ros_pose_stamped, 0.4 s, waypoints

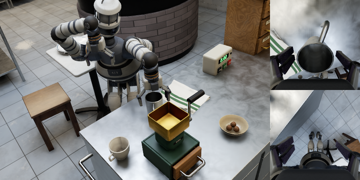R 343 10 188, 0 0 -100, 0 -100 0, 120. L 527 292 79, 0 0 -100, 34 -94 0, 120. Camera 1461 402 861, -79 -16 -60, -11 99 -12
right_pose: {position: {x: 0.3433, y: 0.0102, z: 0.1883}, orientation: {x: -1.000, y: 0.001, z: 0.001, w: 0.000}}
right_gripper: {position: 0.1200}
left_pose: {position: {x: 0.5272, y: 0.2916, z: 0.0791}, orientation: {x: 0.985, y: 0.172, z: 0.002, w: 0.001}}
left_gripper: {position: 0.1196}

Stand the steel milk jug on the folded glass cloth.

right_pose: {position: {x: 0.3432, y: 0.0102, z: 0.1883}, orientation: {x: -1.000, y: 0.001, z: 0.001, w: 0.001}}
left_pose: {position: {x: 0.5273, y: 0.2913, z: 0.0704}, orientation: {x: 0.985, y: 0.172, z: 0.004, w: -0.001}}
left_gripper: {position: 0.1200}
